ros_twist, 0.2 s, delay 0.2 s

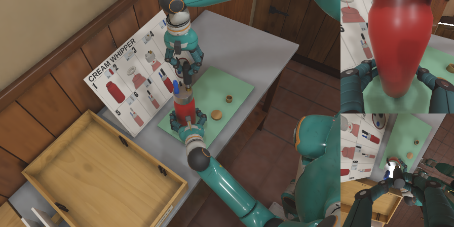R 543 23 312, -2 -2 -100, -89 -46 3, 17, tips 0 -16 145, 12 19 146, -12 18 146. L 551 38 66, 72 -61 -33, -65 -76 0, 69, tips 0 43 145, 12 -43 146, -12 -44 146. Base. Camera 187 417 892, 42 -35 -84, -77 -63 -12

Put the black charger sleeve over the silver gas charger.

right_twist: {linear: {x: 0.000, y: -0.001, z: -0.055}, angular: {x: 0.00, y: 0.00, z: 0.00}}
right_gripper: {position: 0.002}
right_thumb: {thumb_x: 0.000, thumb_y: 0.000, thumb_z: 0.000}
right_index: {index_x: 0.000, index_y: 0.000, index_z: 0.000}
right_middle: {middle_x: 0.000, middle_y: 0.000, middle_z: 0.000}
left_twist: {linear: {x: 0.000, y: 0.000, z: 0.000}, angular: {x: 0.00, y: 0.00, z: 0.00}}
left_gripper: {position: 0.054}
left_thumb: {thumb_x: 0.000, thumb_y: 0.000, thumb_z: 0.000}
left_index: {index_x: 0.000, index_y: 0.000, index_z: 0.000}
left_middle: {middle_x: 0.000, middle_y: 0.000, middle_z: 0.000}
cmd_vel: {linear: {x: 0.000, y: 0.000}, angular: {z: 0.00}}
